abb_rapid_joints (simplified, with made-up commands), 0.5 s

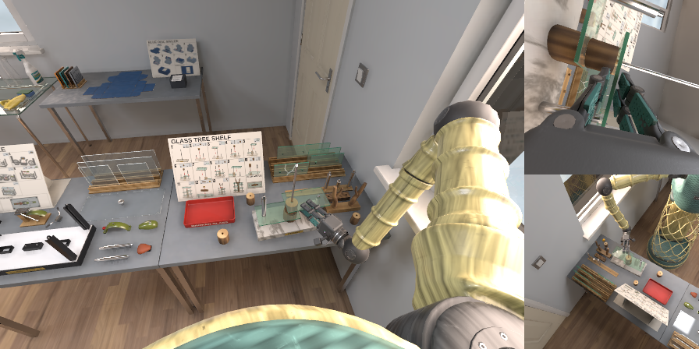R joints 96 54 6 114 -66 88 67, 593 -421 131, 97 26 1, -1 0 100, 18. Torso joints 810. Base. Head -23 45. Camera 126 -33 893, 65 -27 -71, -38 -92 0
MoveAbsJ [95.7,54.3,6.4,114.2,-66.3,88.3,66.7], v10, fine, tool0;
g_MoveTo 17.8;
Set_torso [809.5];
Set_base [0.0,0.0,0.0];
Set_head [-22.6,44.8];

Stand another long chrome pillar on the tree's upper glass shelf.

MoveAbsJ [96.2,56.0,4.0,115.8,-68.5,89.5,65.9], v60, fine, tool0;
g_MoveTo 24.0;
Set_head [-22.5,44.8];
